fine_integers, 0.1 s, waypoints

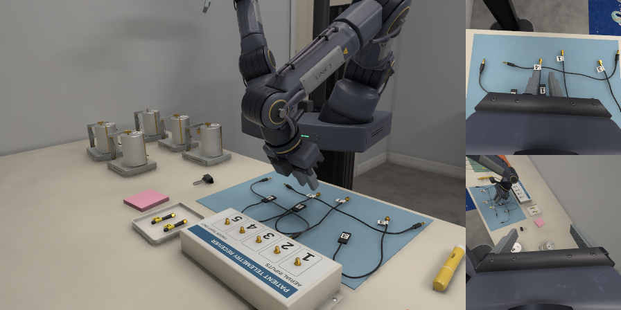R 388 -205 471, 68 43 -59, 71 -58 40, 110. L 474 234 55, -57 10 -82, 20 98 -3, 20. Camera 1085 553 346, -72 -62 -32, -65 76 -4
38805,-20484,47053,-23855,-14342,-14070,11000,47387,23420,5492,-2701,-25166,-504,2000

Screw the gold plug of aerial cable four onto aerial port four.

38775,-20438,46982,-23845,-14346,-14083,11000,45186,23372,4214,-1761,-22095,-851,2000
